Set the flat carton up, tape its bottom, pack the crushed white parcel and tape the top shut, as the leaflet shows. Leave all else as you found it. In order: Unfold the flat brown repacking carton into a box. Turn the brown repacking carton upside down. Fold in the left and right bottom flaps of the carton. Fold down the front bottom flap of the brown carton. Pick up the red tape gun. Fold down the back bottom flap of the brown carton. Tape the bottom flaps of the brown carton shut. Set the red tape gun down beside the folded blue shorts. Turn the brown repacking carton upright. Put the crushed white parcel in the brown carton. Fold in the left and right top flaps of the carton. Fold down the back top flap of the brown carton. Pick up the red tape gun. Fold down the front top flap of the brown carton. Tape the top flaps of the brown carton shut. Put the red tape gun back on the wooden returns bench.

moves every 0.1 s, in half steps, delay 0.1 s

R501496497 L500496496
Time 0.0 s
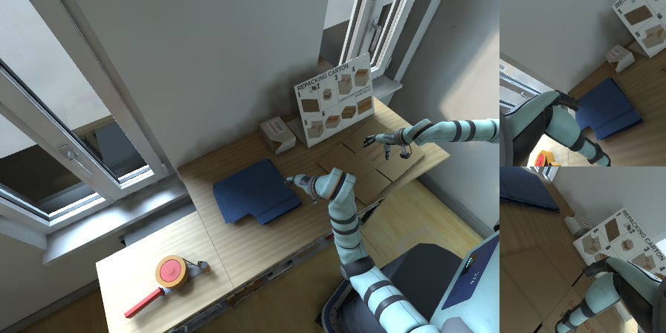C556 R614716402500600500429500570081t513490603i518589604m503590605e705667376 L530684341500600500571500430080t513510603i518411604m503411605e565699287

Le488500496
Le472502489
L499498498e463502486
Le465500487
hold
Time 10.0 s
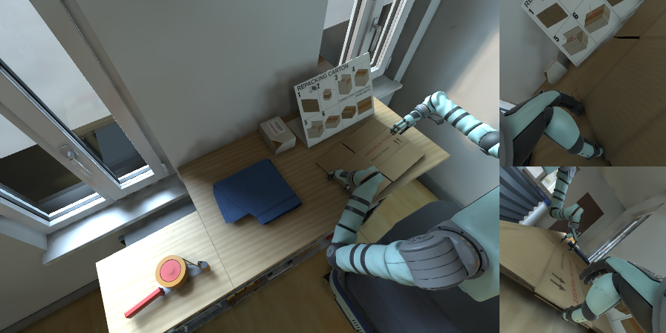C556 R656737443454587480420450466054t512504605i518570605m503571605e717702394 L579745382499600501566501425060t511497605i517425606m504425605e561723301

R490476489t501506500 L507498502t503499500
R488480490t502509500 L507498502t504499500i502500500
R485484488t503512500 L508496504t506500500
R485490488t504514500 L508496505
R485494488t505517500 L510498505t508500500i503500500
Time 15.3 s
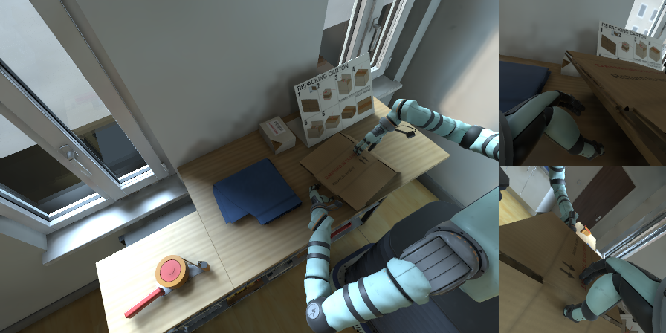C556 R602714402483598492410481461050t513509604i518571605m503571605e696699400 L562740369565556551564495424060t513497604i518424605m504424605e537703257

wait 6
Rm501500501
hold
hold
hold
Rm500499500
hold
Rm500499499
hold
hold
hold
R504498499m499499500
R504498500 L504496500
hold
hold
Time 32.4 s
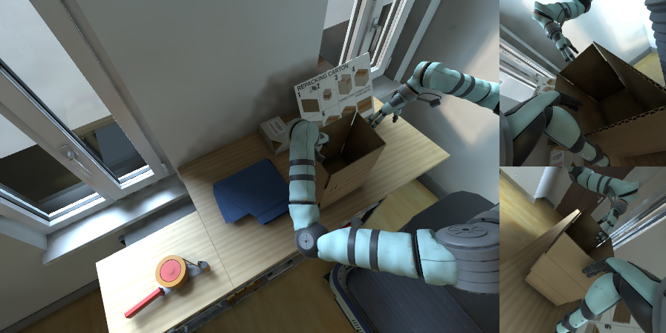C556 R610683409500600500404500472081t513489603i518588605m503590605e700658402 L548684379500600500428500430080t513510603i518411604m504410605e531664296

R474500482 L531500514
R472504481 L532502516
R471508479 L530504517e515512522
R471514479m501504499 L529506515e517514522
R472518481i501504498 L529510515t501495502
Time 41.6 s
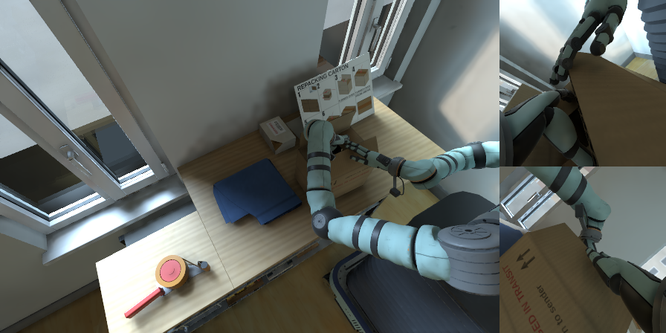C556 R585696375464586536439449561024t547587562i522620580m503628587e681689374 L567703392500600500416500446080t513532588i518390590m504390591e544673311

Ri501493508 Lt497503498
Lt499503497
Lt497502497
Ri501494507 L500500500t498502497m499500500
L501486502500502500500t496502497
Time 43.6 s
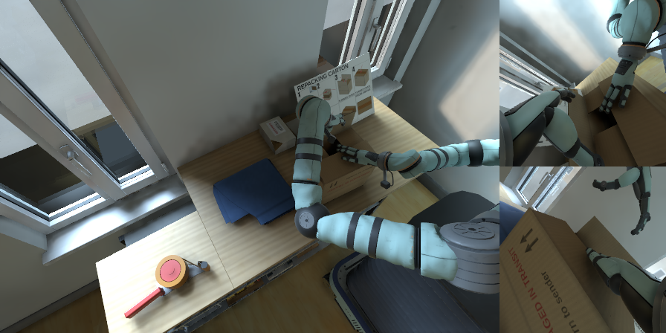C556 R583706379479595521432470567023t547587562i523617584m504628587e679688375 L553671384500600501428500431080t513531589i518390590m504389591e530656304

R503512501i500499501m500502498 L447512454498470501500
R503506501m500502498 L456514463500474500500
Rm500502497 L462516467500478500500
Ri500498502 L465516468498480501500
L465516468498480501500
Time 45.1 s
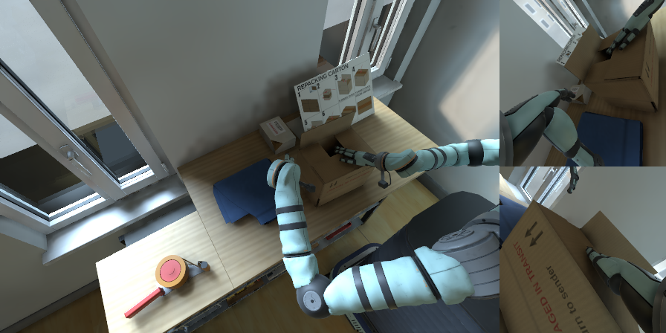C556 R583709380481596519431474568025t547587562i522621581m504628587e679687375 L519689356500600500488501401080t513531589i518390590m504389591e529664264

Rm499501496 L475530473500478500500
Rm500502495 L478530474500480500500
Ri500496505m500502496 L480532475501480502500
Rm501500500 L481532477501478502500
R503498497i500495505m500498504 L481534477498478501500e520524484
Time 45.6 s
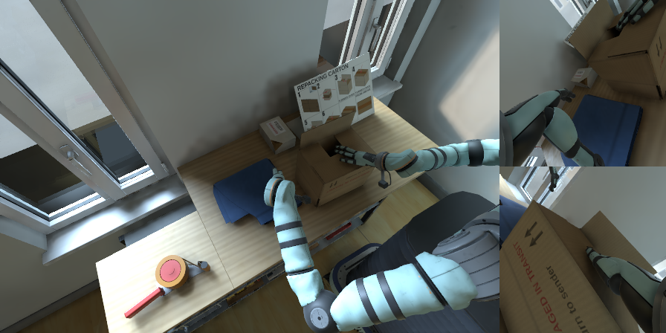C556 R583709380481596519431474568026t547587562i523622580m503630583e679687375 L512698348500600500508500400080t513531589i518390590m504389591e532668257

R503490497500500500500m500498504 L483540477498476501500e522526485
R504482494503500503500m500499501 L483546477501472502500e523528483
R505470492507500506500 L487552475501468502500e528532483
R507460489510500509500 L489558476500466500500e533536490
R506454487510500511500m500501500 L495558481500464500500
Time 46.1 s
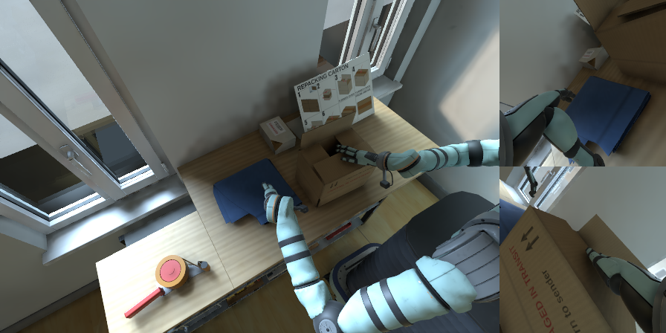C556 R584705379479595521432470567024t547587562i523619583m504628586e679688375 L506711342500600500533500406080t513531589i518390590m504389591e538675252

R506454487510500511500 L499556485499466503500
R507450489510498511500i500499501e497498503 L503548490499472503500
R504446492510498509500e491494505 L504536494500478500500
R496446506506500504500i500503497m500501498e481488507 L505520496500486500500
R485446523e473480512 L504508499499492503500
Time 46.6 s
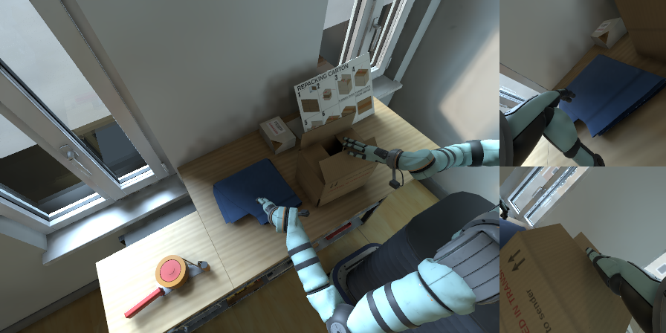C556 R584692377470590530435457563023t547587562i523617585m504629586e678687375 L505725338501600500558500419080t513531589i518390590m504389591e547684252

R472452546496500495500e465466521 L502502499
R462460565490500491500m500501498e462454529 L502498499500500500500
R458468571490500491500m500501499e462450531
R461476568490500491500e467442538
R472482551493500494500e478442540
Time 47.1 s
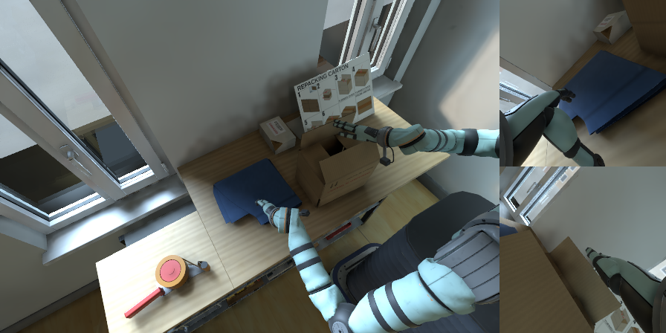C556 R575681390475593526434464565024t547587562i523620582m504628587e669678381 L505727338500600500561500421080t513531589i518390590m504389591e548685252

R485486533497500497500m500502497e488458526
R495492517497500499500
hold
R504496499m500501498
Rm500501499
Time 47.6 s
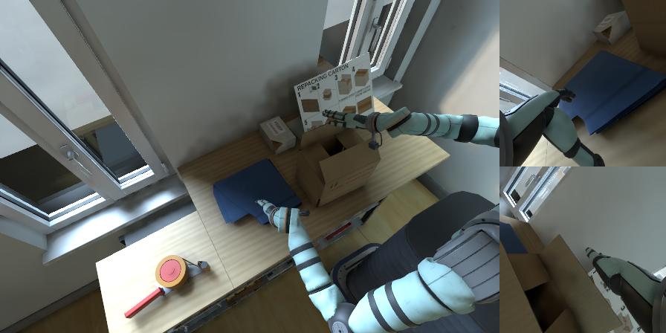C556 R571679399478595522432469567024t547587562i523620582m504628587e666669387 L505727338500600500561500421080t513531589i518390590m504389591e548685252

hold
Rm500502497 B500504500
Rm500502497 B500511500
B499520500
Rm500501498 B498528500
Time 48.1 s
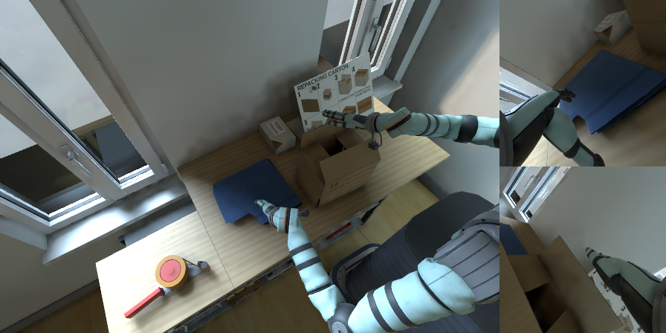C556 R570679398478595522432469567024t547587562i523620582m504628587e664669386 L504727338500600500561500421080t513531589i518390590m504389591e546685251

B498535501
B498542501
B498548501
B497554501
B497559501
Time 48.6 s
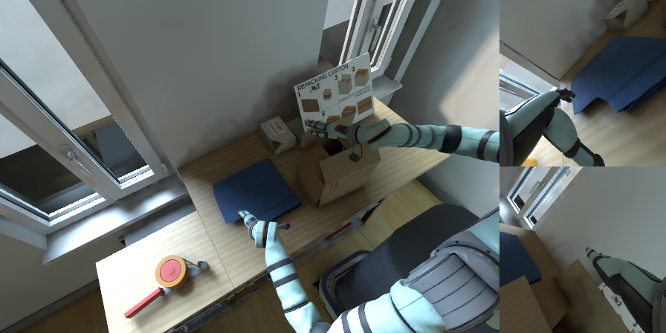C556 R552679387478595522432469567024t547587562i523620582m504627588e646669375 L486727326500600500561500421080t513531589i518390590m504389591e529685240

L501498497 B497563501
B497566501
B497568501
B497568501
B496569501
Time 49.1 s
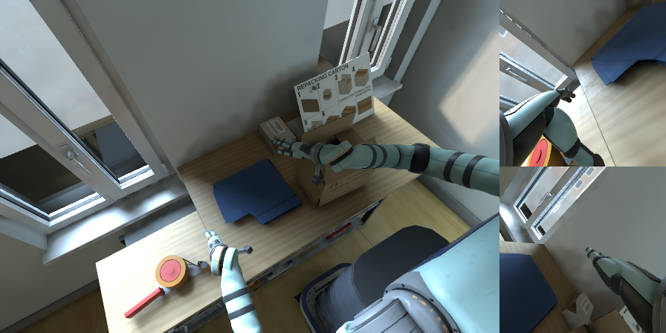C556 R521679368478595522432469566024t547587562i523620582m504627589e616669357 L456727308500600500561500421080t513531589i518390590m504389591e499685222

B496568501
B497566501
B497562501
B497559501
B498554501
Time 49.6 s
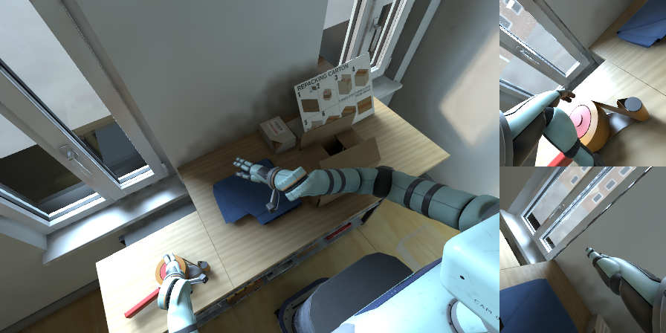C556 R489679349478595522432469566024t547587562i523620582m504627589e585669338 L424727288500600500562500421080t513531589i518390590m504389591e468685202

B498548500
B498542500
B498535501
B498528501
B499520500
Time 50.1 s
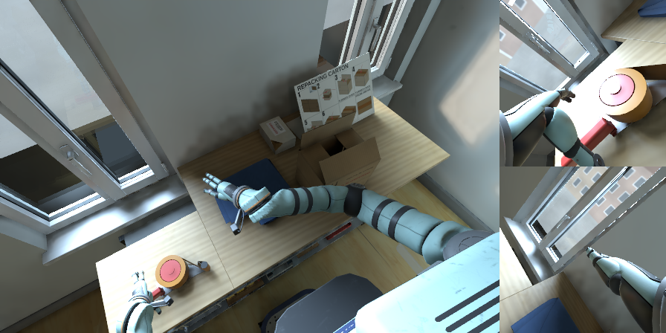C556 R467679335478595522431469566024t547587562i523620582m504627589e563669325 L402727274500600500562500421080t513531589i518390590m504389591e447685189

B500512500
hold
hold
hold
hold
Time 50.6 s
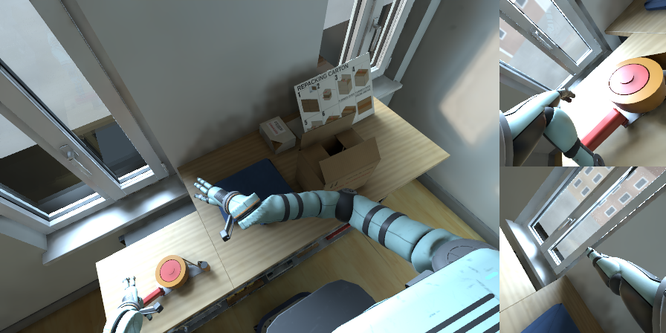C556 R462679333478595522431469566024t547587562i523620582m504627589e558669322 L398727272500600500562500421080t513531589i518390590m504389591e442685186

hold
hold
hold
hold
hold
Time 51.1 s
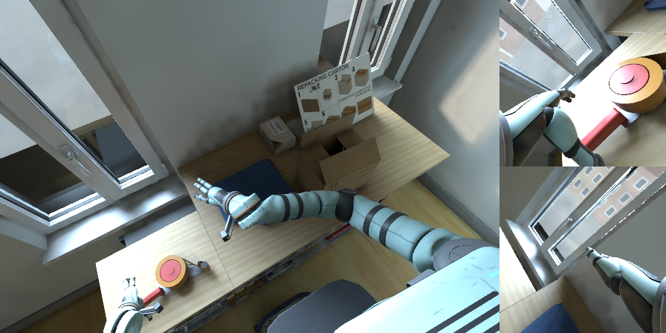C556 R462679332478595522431469566024t547587562i523620582m504627589e558669322 L398727271500600500562500421080t513531589i518390590m504389591e442685186

hold
hold
hold
hold
hold
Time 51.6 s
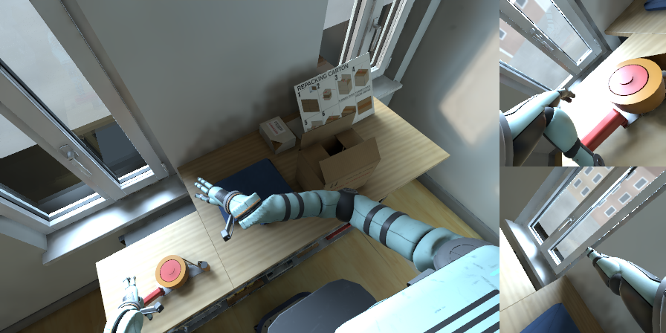C556 R463679333478595522431469566024t547587562i523620582m504627589e558669322 L398727272500600500562500421080t513531589i518390590m504389591e442685186

L502502499t500497503i500504503m500503503
L503508501t500491507i500509507m500509507
L503516501t500489509i500512509m500512509
L501524502t500490507i500512508m500512508
L501532502500502500500i500512508m500512508
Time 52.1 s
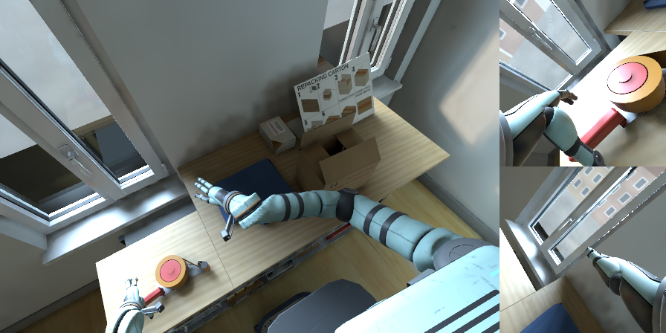C556 R463679333478595522431469566024t547587562i523620582m504627589e558669322 L398730272500600500562500421080t513525594i518397596m504397597e443686186

L501536504t500496503i500511507m500512506
L503536501t500496502i500512505m500512504
L503534501501500502500t500495503i500514503m500512502
L502530499t500494503m500511500
L504524499t500493503i500510500m500512500
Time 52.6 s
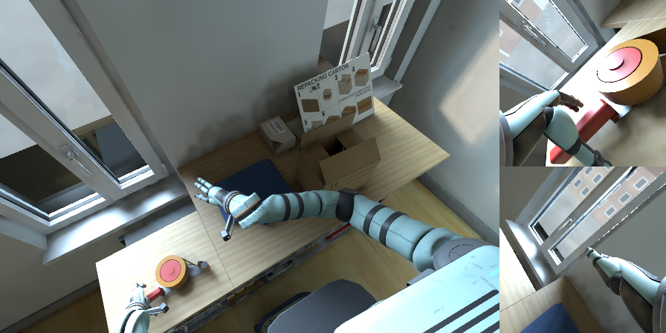C556 R462679333478595522431469566024t547587562i523620582m504627589e558669322 L397740272500600500561500421080t513516600i518416605m504415605e445688189

L504516499t500491503i500504500m500510500
L502508499t500489502i500504500m500505500
Lt500490501i500504500m500503500
L502498499t500488500
Lt500496501i500502500m500502500
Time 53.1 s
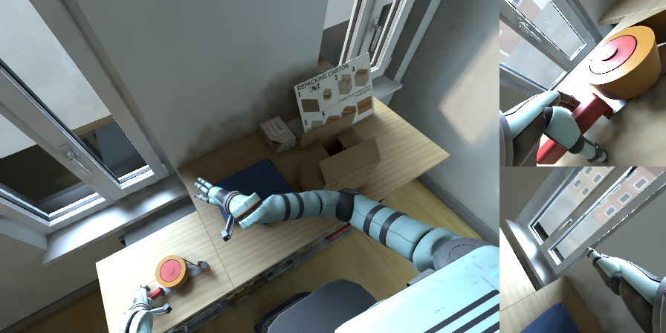C556 R462679333478595522431469566024t547587562i523620582m504627589e558669322 L397745272500600500561500421063t513502605i518426606m504427605e446689190

Lt500486500i500509499m500506499
Lt501481500i499514499m500511499
Lt501472496i499518497m500512498
Lt502470492i499520495m500515497
Lt502472489i500521494m500517497
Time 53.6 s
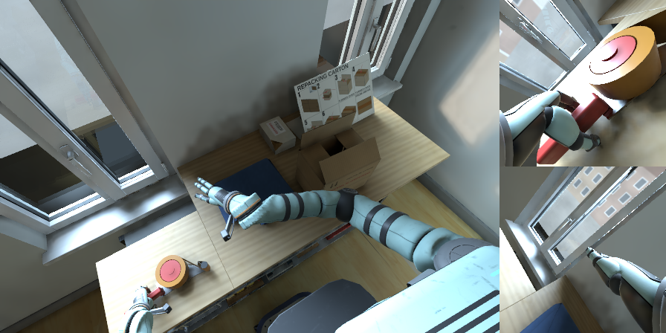C556 R463679332478595522431469566024t547587562i523620582m504627589e558669322 L397745272500600500561500421030t513481605i517440604m504437604e446689190

Li500517495m500515498
Lt501488495i500514496m500512498
Lt501490496i500512496m500508499
Lt502488495i499513495m500506499
Lt502486493i499514495m500506499
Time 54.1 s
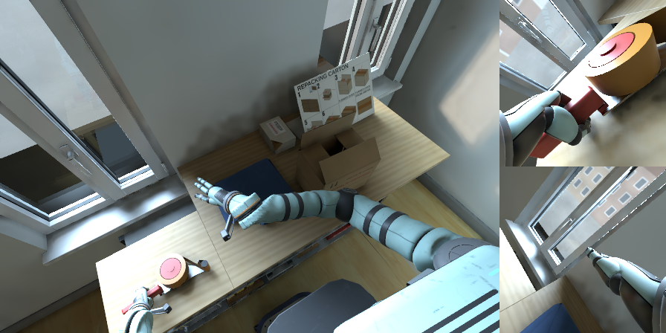C556 R462679333478595522431469566024t547587562i523620582m504627589e558669322 L397745272500600500561500421000t514462599i518455602m504457601e446690190

Lt502484492i499515494m500505499
Lt503483492i502516494m500505499
Lt504482491i502517493m500506498
hold
L502494499501500502500t503481490i500518492
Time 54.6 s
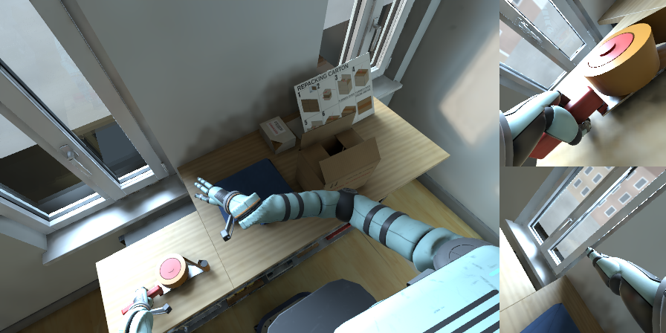C556 R462679333478595522431469566024t547587562i523620582m504627589e558669322 L397745272500600500561500421000t514462600i516454604m503461602e446690190

L503492501502500506500t502480490
L501488504504500511500m501504499
L500484504506500517500
L500480506507500525500t502479489i499518492
L498478507509500531500
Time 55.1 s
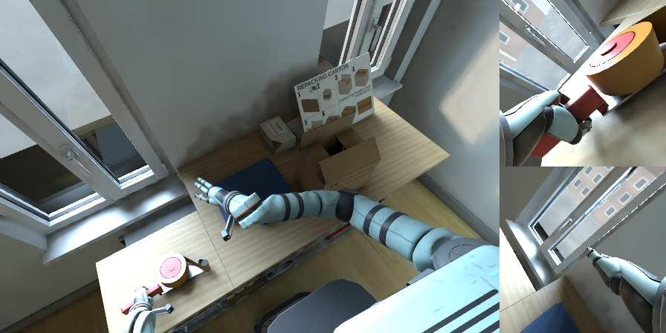C556 R462679333478595522431469566024t547587562i523620582m504627589e558669322 L397744273492600503561507421000t514463600i517456604m503463602e448691189

L499476509511500534500
L498476511511500536500t503478488i499518491m501504498
L499478509511500534500
L498480507509500529500t504477487
L500484504506500523500
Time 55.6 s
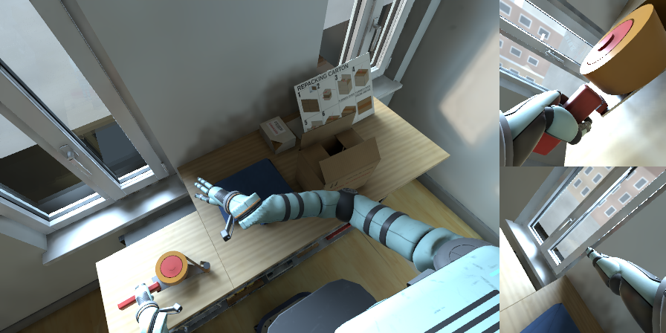C556 R463679333478595522431469566024t547587562i523620582m504627589e558669322 L395738276464592511556531423000t513462600i518457604m503463602e458696188

L501490502504500516500m501505497
L501492502503500509500
hold
hold
Lt503477487i498518491m499505498
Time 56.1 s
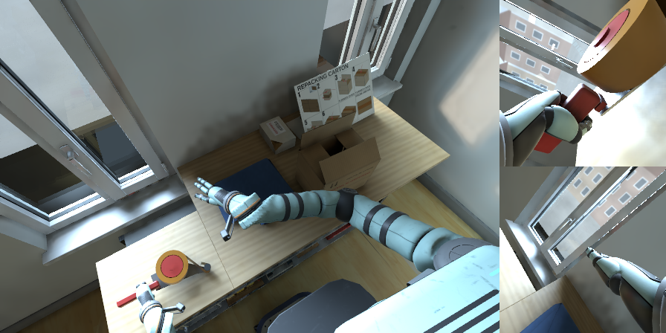C556 R462679333478595522431469566024t547587562i523620582m504627589e558669322 L394736277453587514551540424000t514462600i518457604m506463603e462699190

hold
Lt504505500i499504497m499504495
Lt511516501m500510491
Lt512516500i500504497m500513490
Lt513516499m500510492
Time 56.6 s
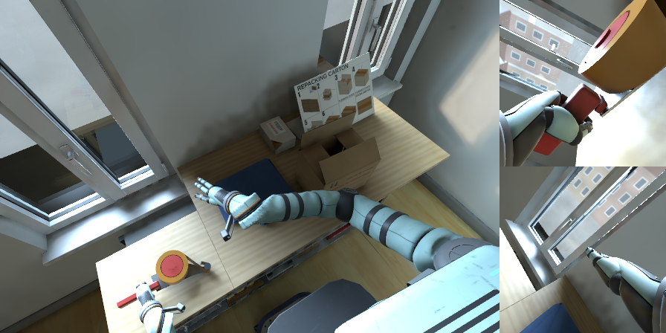C556 R462679333478595522431469566024t547587562i523620582m504627589e558669322 L394736277453587515551540424000t516468601i517458603m504467599e463699190

Lt507509499i500502499m499507494
Lt497507501m499505494
Lt490502501m499505493
Lt490494501i500501499m499505492
Lt494491500m498505492
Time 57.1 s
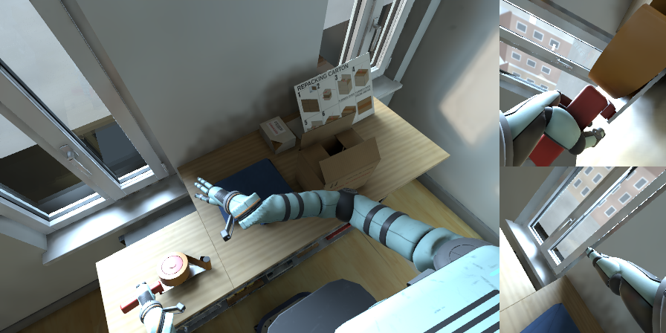C556 R462679333478595522431469566024t547587562i523620582m504627589e558669322 L394736277453587515551541424002t523485602i517462601m503479588e463699190

Lt496489500m498505493
Lt497486498m498505492
Lt498485497m498505492
Lm498504491
Lt508513502i499505495m503493502
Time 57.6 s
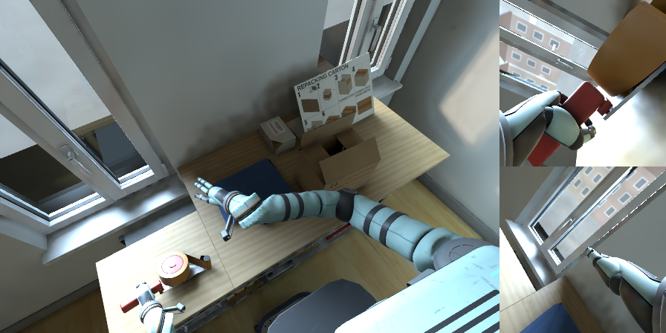C556 R462679333478595522431469566024t547587562i523620582m504627589e558669322 L394736277453587515551541424000t515472601i517462600m501484580e463699190

Lt510521505i499508495m504494503
Lt510528503i500508494
Lt509526499i500506494m501497501
Lt499523497m501497500
Lt494512499i499503496m501496501
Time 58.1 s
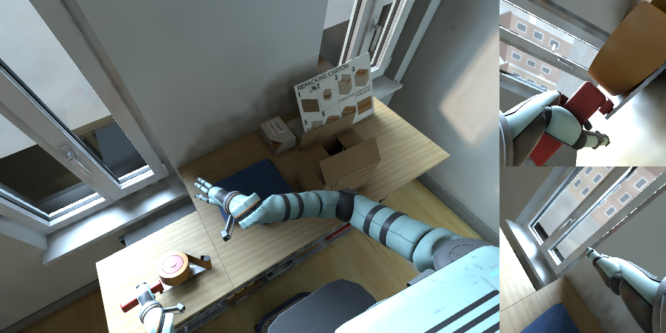C556 R462679332478595522431469566024t547587562i523620582m504627589e558669322 L394736277453587515551541424010t526497605i517470594m504479582e463699190

Lt492504500i499502495m501496501
Lt495498501m501496501
Li500502496m500496501
Li500502495m500496500
Lt499499500i500502495m500496500
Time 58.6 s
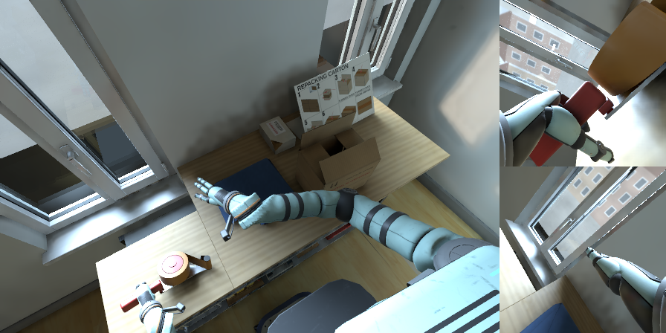C556 R462679333478595522431469566024t547587562i523620582m504627589e558669322 L394736277453587515551541424022t519507604i516473587m506473583e463699190

Li500501495m500496500
Li500501495m500496500
Li500500496m499506489
Li500501495
Li500501495
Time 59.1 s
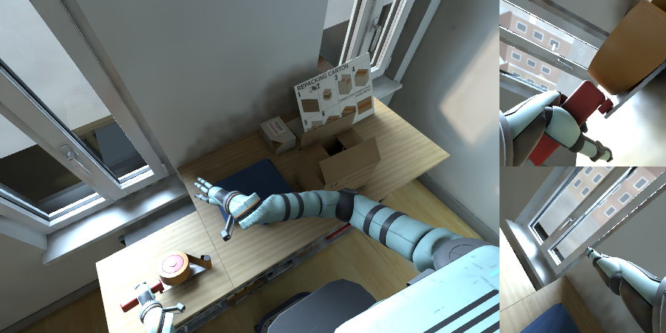C556 R462679333478595522431469566024t547587562i523620582m504627589e558669322 L394736277453587515551541424022t518506604i516475580m506469581e463699190

Li500500495
Lt500501500i500500496
Lt501498501i500499496
Lt500499500i500499495m499501497
Lt500499500m499501495
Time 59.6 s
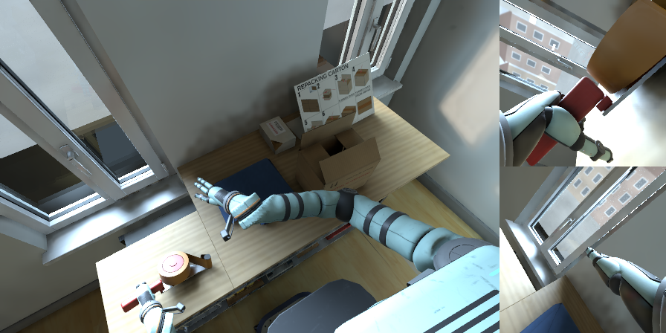C556 R462679333478595522431469566024t547587562i523620582m504627589e558669322 L394736277453587515551541424018t519506605i516475573m505475573e463699190

Lt500502499i500499495m498502494
Lt500504499i500500495m499501495
Lt500503499i500500494m499501495
Lt499500500i500500494
Lt500498501i500500494
Li500500494
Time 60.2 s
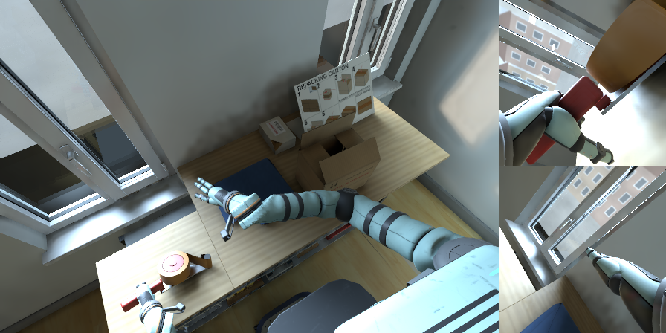C556 R462679333478595522431469566024t547587562i523620582m504627589e558669322 L394736277453587515551540424020t518508604i516474569m503477566e463699190

hold
hold
L502492499
hold
hold
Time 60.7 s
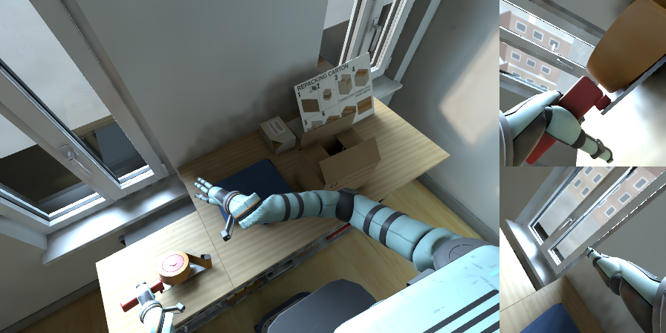C556 R462679333478595522431469566024t547587562i523620582m504627589e558669322 L393736277453587514551540424019t518507605i516474568m503477566e463699190

hold
Lt491491500i500499496m502497497
Lt487481500
Lt489469501
Lt490468498i500499495
Lt499468495
Lt506467491m501500496
